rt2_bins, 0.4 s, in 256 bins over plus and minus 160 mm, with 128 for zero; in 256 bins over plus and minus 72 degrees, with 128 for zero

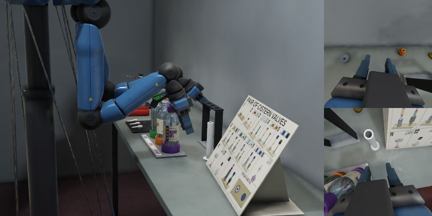R 415 -249 952, 34 -2 -94, -5 -100 0, 46. L 638 113 949, 73 -9 -68, -18 -98 -6, 46. Base. Camera -77 -1704 1383, 25 94 -23, 97 -26 2

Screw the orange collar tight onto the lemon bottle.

0 128 128 128 128 128 128 129 154 118 128 129 136 121 131 128 128 128
